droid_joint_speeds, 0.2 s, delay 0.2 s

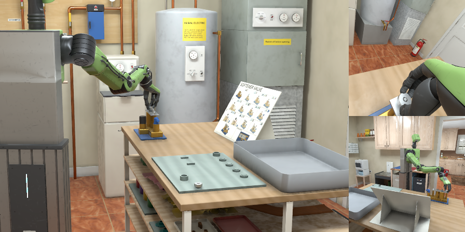R joints 54 19 45 -65 29, 730 -385 955, 7 9 -99, 78 -62 0, 19, tips 12 30 124, 25 63 125, 7 64 125, -10 41 57. Torso joints 743. Base. Camera -1939 -562 1401, 98 2 -18, 2 -100 0

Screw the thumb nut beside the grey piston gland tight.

[-0.02, 0.01, 0.03, -0.01, 0.00, 1.00, 0.000, 0.000, 0.000, 0.002, -0.006, -0.002, -0.001, 0.018, 0.015, -0.005, 0.007, -0.007, 0.000, 0.000, 0.000, -0.01]
